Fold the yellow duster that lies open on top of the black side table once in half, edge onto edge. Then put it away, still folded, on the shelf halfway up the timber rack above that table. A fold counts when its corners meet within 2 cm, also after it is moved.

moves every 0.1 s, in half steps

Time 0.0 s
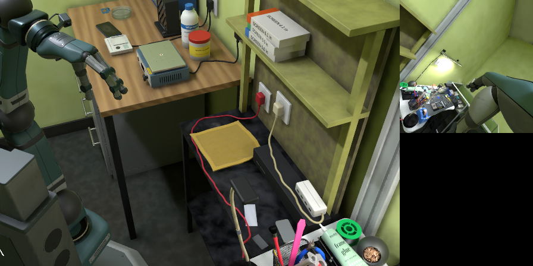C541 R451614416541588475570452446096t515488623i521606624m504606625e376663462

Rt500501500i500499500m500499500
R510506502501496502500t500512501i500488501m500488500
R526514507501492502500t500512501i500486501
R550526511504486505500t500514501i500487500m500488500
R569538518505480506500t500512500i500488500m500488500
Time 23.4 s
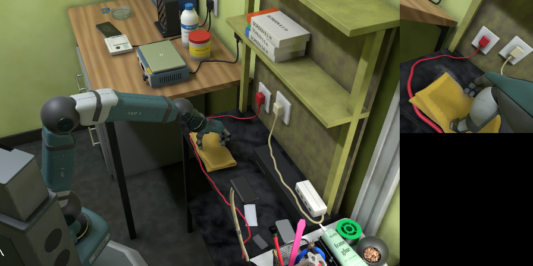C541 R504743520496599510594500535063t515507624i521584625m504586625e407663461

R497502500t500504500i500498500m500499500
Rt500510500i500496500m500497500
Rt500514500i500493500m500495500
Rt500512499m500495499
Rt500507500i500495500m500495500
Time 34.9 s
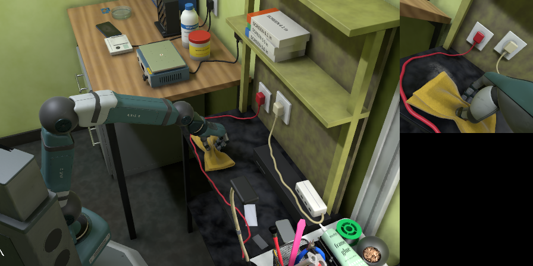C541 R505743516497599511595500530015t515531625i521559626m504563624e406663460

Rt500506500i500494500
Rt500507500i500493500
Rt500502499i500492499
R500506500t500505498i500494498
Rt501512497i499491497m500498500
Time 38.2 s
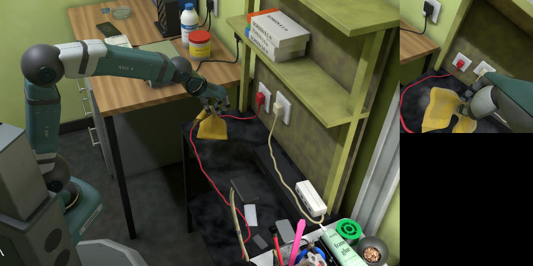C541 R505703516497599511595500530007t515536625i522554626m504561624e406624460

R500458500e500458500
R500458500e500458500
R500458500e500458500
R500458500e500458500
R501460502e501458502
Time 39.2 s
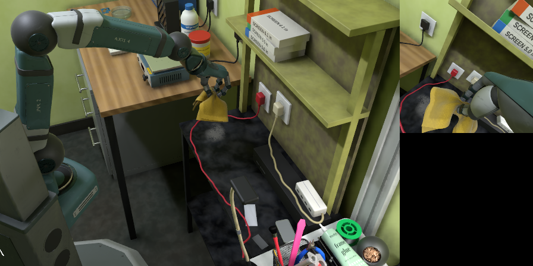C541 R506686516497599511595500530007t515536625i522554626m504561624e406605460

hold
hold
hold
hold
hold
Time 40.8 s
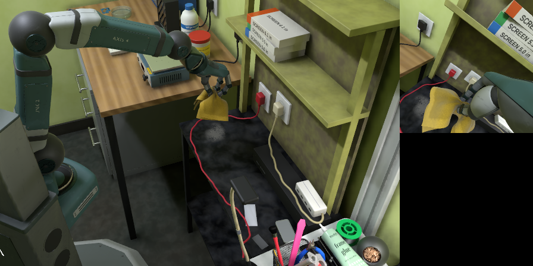C541 R506683513498599512596498528007t515536625i522554626m504561624e405605459

R521440444501512492500
R525432436502514490500
R526430432502514490500
R528430430502514490500
R528428430500514490500
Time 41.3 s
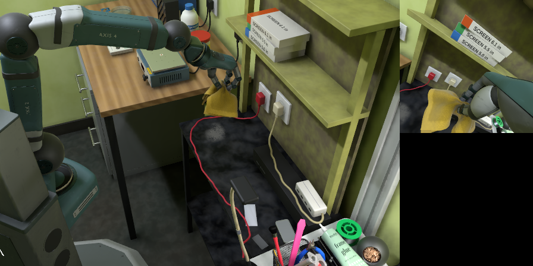C541 R513666498508599514598490517006t514536625i522554626m504561624e398604455

R529428432500512490500
R530428436497510490500
R534426438494506489500
R537426441490502488500
R539428444490500488500
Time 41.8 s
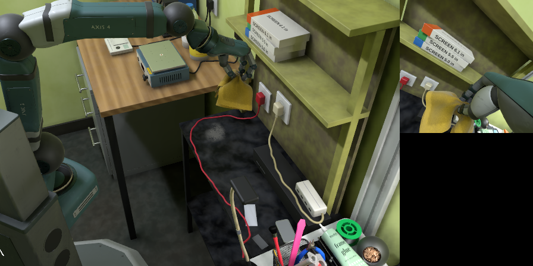C541 R522646481518598509598481510006t514537625i522554626m504561625e397604454

R541428446490502488500
R543430454490502488500
R543436464491500486500
R543448477496500485500
R540458488499500486500
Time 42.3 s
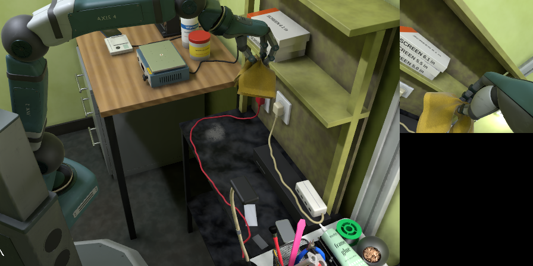C541 R533629471529596502595471511005t514537625i522554626m504561624e404605454

R529470494498500488500
R520480496498500491500
hold
hold
R500500500
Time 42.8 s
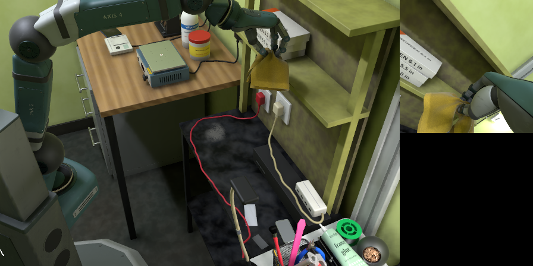C541 R538624470535594501593465512005t514537625i522555626m504561624e407605454

hold
hold
hold
hold
hold
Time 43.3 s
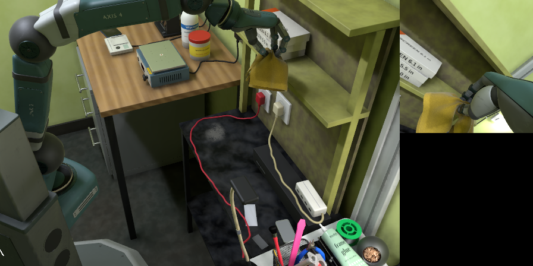C541 R538624470535594501593465511005t514538625i522555626m504561624e408605454

hold
hold
hold
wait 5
R517500502499500496500
R535500502500500490500
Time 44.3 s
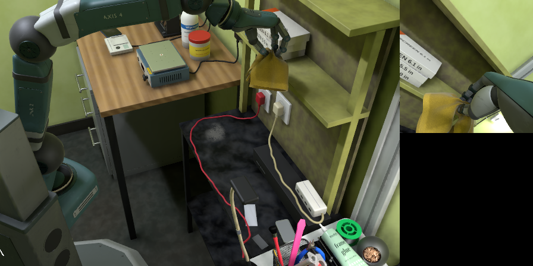C541 R539624470536593501592464512005t514538625i522555626m504561624e408605454

R555502504500498487500
R565502503497498484500
R572504506496498483500
R572504506499498483500
R564504509499498486500
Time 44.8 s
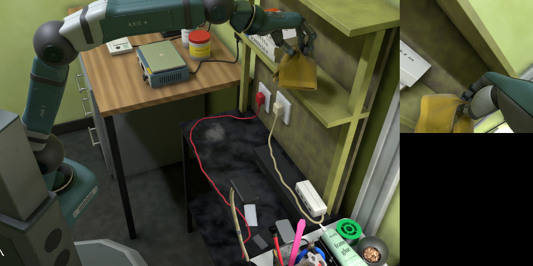C541 R557625471548588500587452514005t514538624i522555627m504561624e421609455

R557504510497498490500
R551506512496496493500
R545510510495496497500
R534522506491496505500
R525534502489496515500
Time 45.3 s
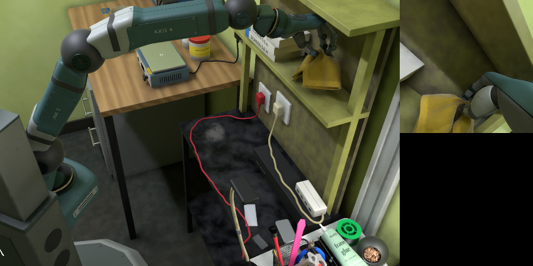C541 R570627473551586497585450519005t514538624i522555627m504561624e433615457

R516542500487494519500
R509546498485494523500
R503544497486494524500
R505544496488494523500
R506536498490494519500
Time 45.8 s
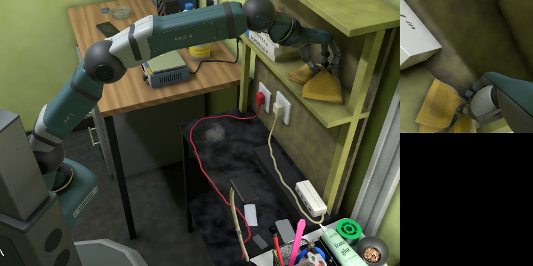C541 R572639472533594489591471528005t514538625i522555627m504560624e444623458

R503524497491496515500
R502514499
hold
R500504500498500501500
hold
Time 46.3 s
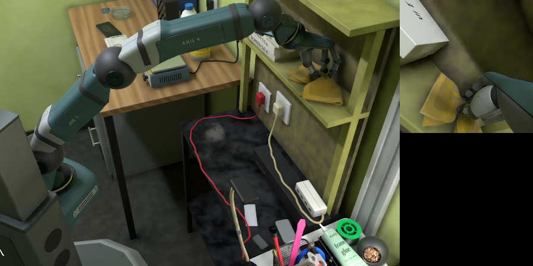C541 R572642472527595486592478531005t514538625i522555626m504560624e448627458

hold
R497504500500500503500t502517494
R497504500t502506497i499496498m500504500
R496502498501500504500t501487500i500515500m500516501
R496502498501500504500t501473500i499524500m500521501
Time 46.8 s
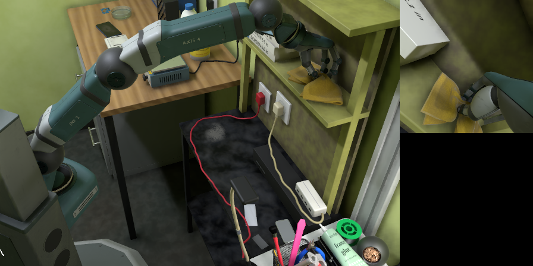C541 R571642472525596486593480531011t514536624i521558626m504566624e449627458

R497502497501500504500t501472500i499527499m500518501
R497498497501500504500i499521498m500513500
R499498498501500504500t500488499i500509499m499511500
R499498498501500504500i500502500m499511500
R499496498501500504500t500495499m499511499
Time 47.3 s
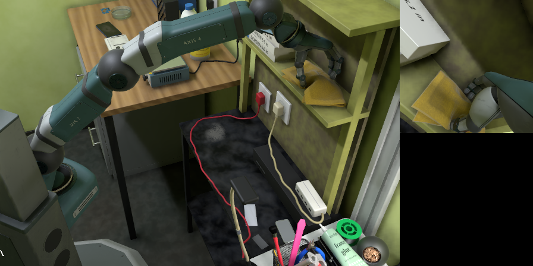C541 R570643471522597486594484531062t515507624i521586625m504581626e450628458

R499498498501500504500i500499500
R499498498501500504500t500502500m499508499
R499496498501500504500t500504501
R497498497501500504500m500506500
R496496498
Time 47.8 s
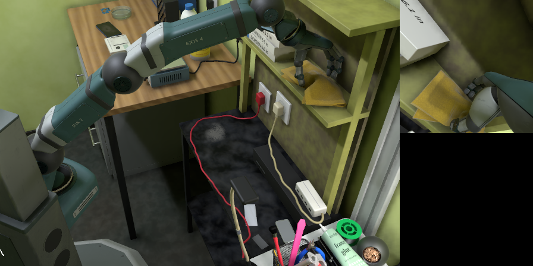C541 R568642471518597486594487530063t515508624i521585625m504588625e452630458

R496486498500500497500m500503500
R493474498498498491500t500501500m500501500
R483460496497496487500m500497500
R475454492497496484500m500495500
R474464490498498488500m500495500
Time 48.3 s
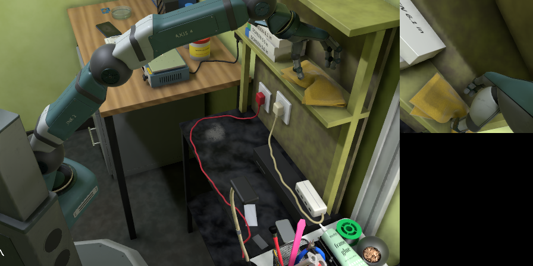C541 R566635470526595485592480532062t515509624i521585625m504588625e444623457

R475480492
R486494496499500498500
Rm500499500
hold
hold
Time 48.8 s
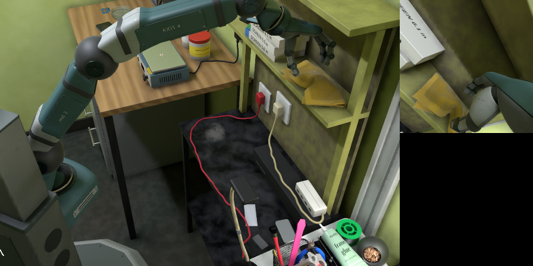C541 R562632468529594484592477533060t515509624i521585625m504585625e439619457

R496500485498500501500
R490500466495502504500
R486502452494502505500
R485504445492502506500
R483512442492502506500
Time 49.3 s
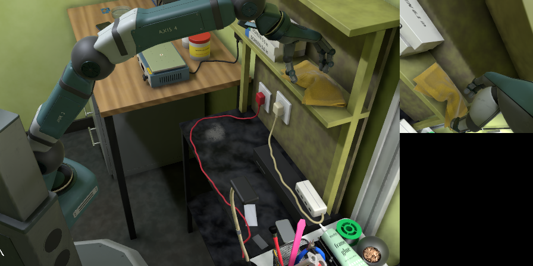C541 R560632459526594479593482532060t515509624i521585625m504585625e437618454

R484522446494502508500
R487532459495502507500
R491538474498502507500
R494534484499502506500
R497524490
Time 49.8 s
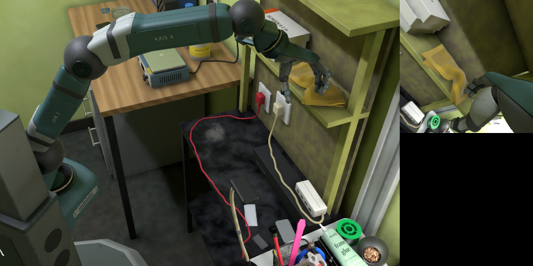C541 R557640450519595476594489531060t515509624i521585625m504585625e434616452

R499512496
R499504498
hold
R500500500
hold
R500504500
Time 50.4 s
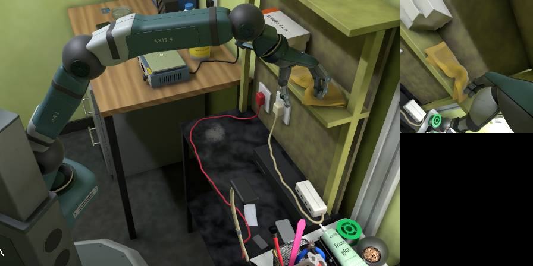C541 R556642449519595475595489530060t515509624i521585625m504585625e434616452

R498508501
R498512501
R498512501498498501500
R497510500
hold
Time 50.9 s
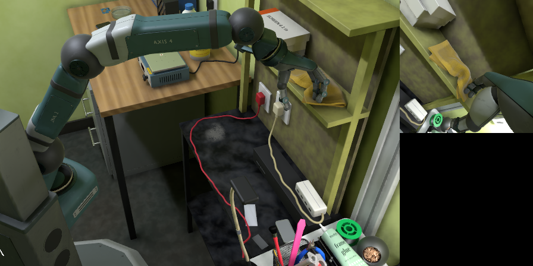C541 R556645450519595475594489531061t515509624i521585625m504585625e433615452

Ri501499500
hold
R500502500i501498500
R502502499
R508502494
R514502489500502500500i500498500
R515504487
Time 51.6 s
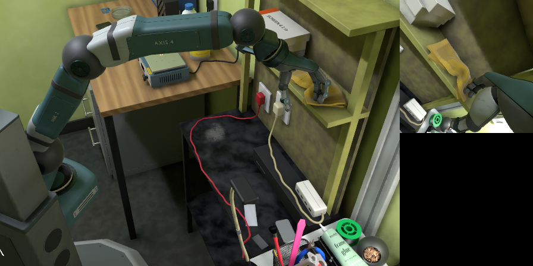C541 R557645449519595475595489531060t515509624i521584625m504584625e434616451

R511504488498500501500
R506502492
hold
R502504496500500500500i500501501
hold
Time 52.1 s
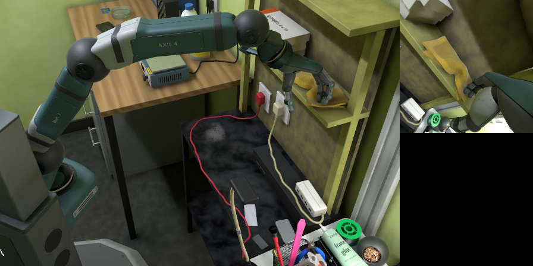C541 R559645447519595474595489531060t515509624i521583625m504584625e436617451

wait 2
Ri500501500
hold
R502504496
R504504492498500501500
R507504486i500501499
R507504484498500501500
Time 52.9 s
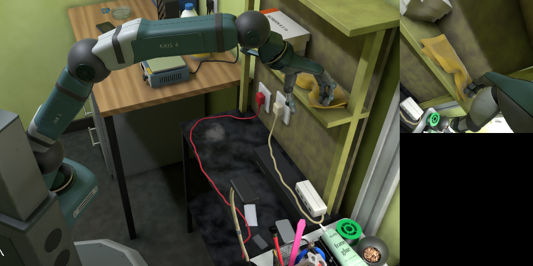C541 R560645446519594474595489531060t515509624i521585625m504584625e437617451

R509502482498500501500
R507502484497500503500
R509502485
hold
R501502494i501500501
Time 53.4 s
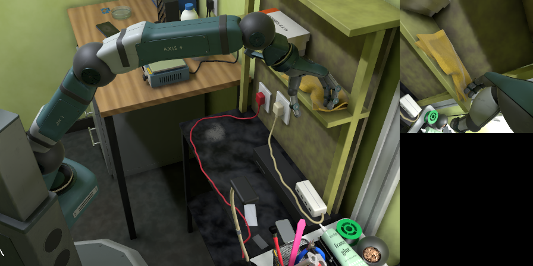C541 R561645443519594472595490531060t515509624i521585625m504584625e439619450

hold
hold
Ri500499500
R502504493
R503504487497500500500i500499500
R502502483i500498500
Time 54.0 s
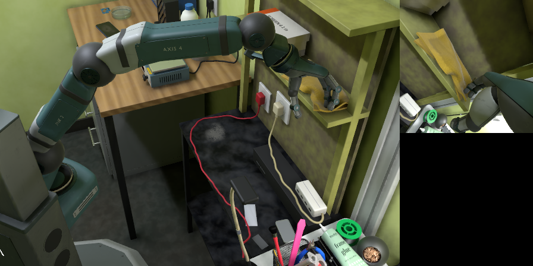C541 R561645442519594471595490531061t515509624i522585625m504584625e439619450

R500500484
R500492487
R499482493
R497476500500500500500
R492472509
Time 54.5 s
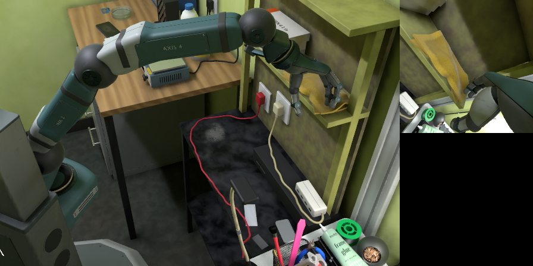C541 R561641441519594471595490531060t515509624i521583625m504584625e440620449

R487474513500498497500i500501500
R487476516
R489484512502500499500
R497494505502500499500
hold
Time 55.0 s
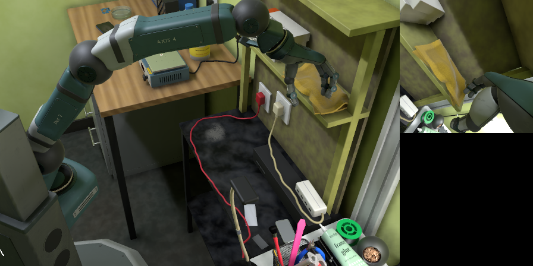C541 R559637443521594472594488531060t515509624i522584625m504584625e438618450

hold
hold
R491500518503502500500
R485500536508502501500
R476500553511502501500
R474502563514502501500
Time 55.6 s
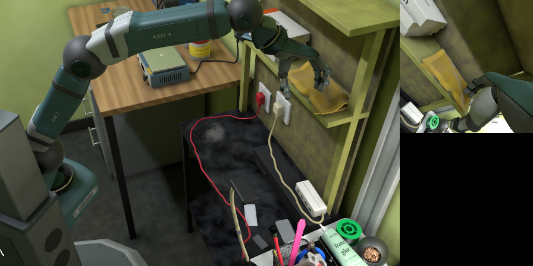C541 R555637452520595477595487529060t515509624i522584625m504584625e434616452

R472502567514504501500
R474502568515504503500
R474502568515502503500
R474504566515502503500
R476514556513502503500
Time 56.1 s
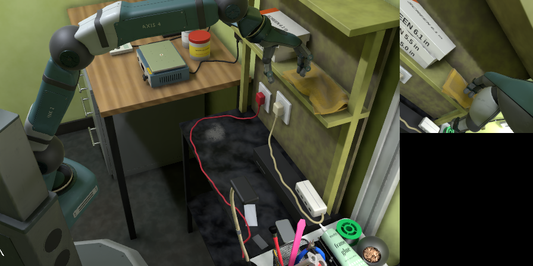C541 R548638469518598490596485525060t515509624i522584625m504584625e427612455

R483522542508500501500
R492524528506500501500
R496520517
R496520508
R498518504
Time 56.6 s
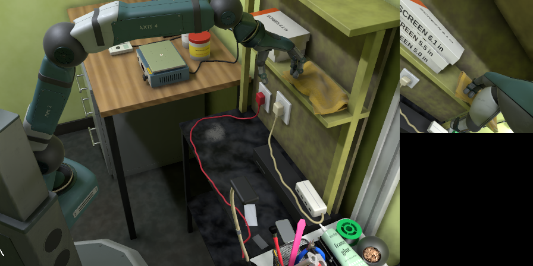C541 R546644475518598493596485524060t515509624i522584625m504584625e423610457

R498512507501500502500
R497506513
R496502517503500500500
R494500518503500500500
R494502515503500500500
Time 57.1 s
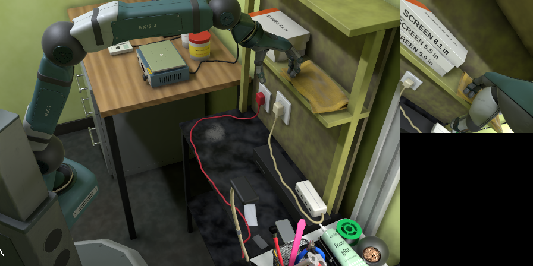C541 R545645478517598495596484524060t515509624i521584625m504584625e423610457

R494502515503500500500
Ri499500500
R499500506
hold
hold
R498502504m501500501
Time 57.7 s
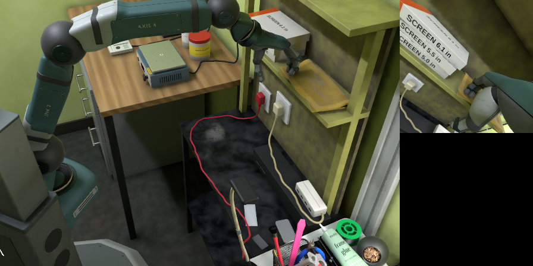C541 R545645480517598496596484524060t515509624i520585625m504584625e422610457

R496502508501500502500i501499500
R495502512
R496502511501500502500
R498502507
hold
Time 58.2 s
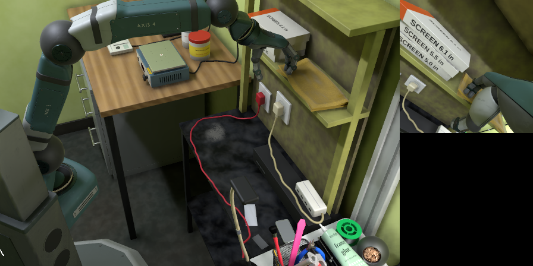C541 R544645482517599497596484524060t515509624i521584625m505585626e422610458

Rm500500499
hold
R500500503
R500488503m499499500
R498474501
R491460489
R482450478496500498500
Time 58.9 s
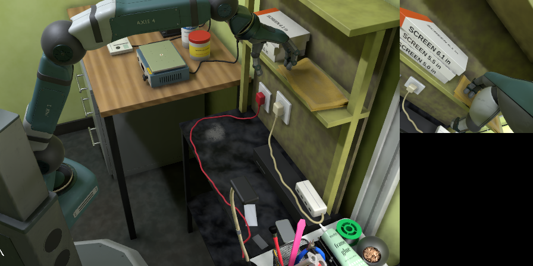C541 R543641481516599497596485524060t515509624i521584625m504584625e422610458

R473450468m500501500
R467454463494500499500i500501500
R463460461494500499500
R461468462494500499500
R469478469494500499500
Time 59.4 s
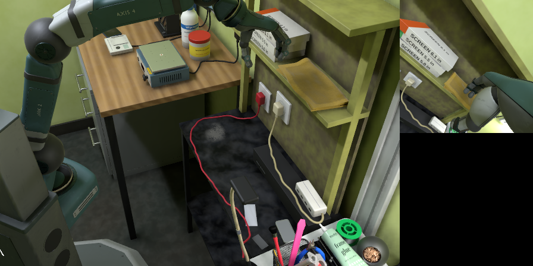C541 R534629472518598492596484524060t515509624i521584625m504584625e414607455

R479486478
R490492488
R496498495498500501500
hold
hold
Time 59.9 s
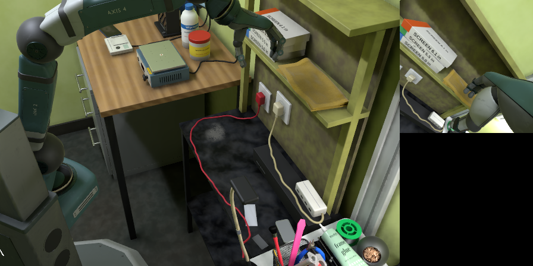C541 R531627469517598491596485525060t515509624i521585625m504585625e411606455

R490498490
R476496481497500500500
R462496469494500499500
R457496463493500498500
R454496460492500499500
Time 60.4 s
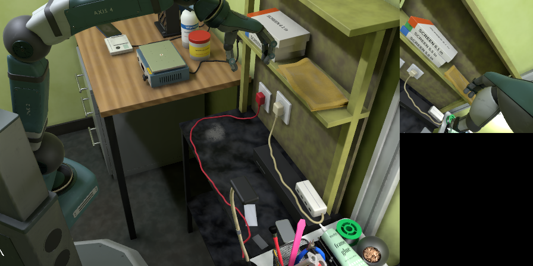C541 R524627463518597487596485525060t515509624i521585625m504585625e403604453

R454496460493500501500
R465498470494500499500
R475498479496500501500
R487498487
hold
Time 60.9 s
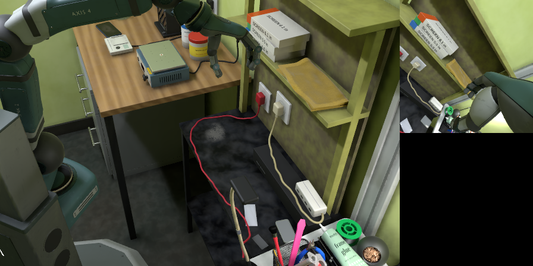C541 R516626456518597483596487526060t515509624i521585625m504585625e395604452

hold
hold
hold
hold
hold
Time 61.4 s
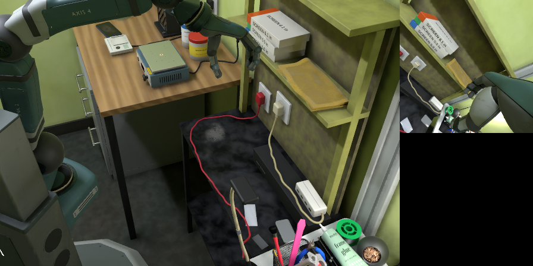C541 R516626456518597483596487526060t515509624i521585625m504585625e395604453

hold
hold
hold
hold
hold
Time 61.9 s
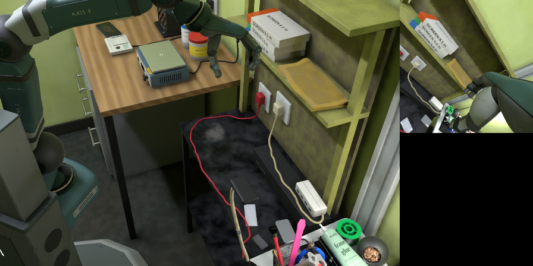C541 R516626456518597483596487526060t515509624i521585625m504585625e395604453

done
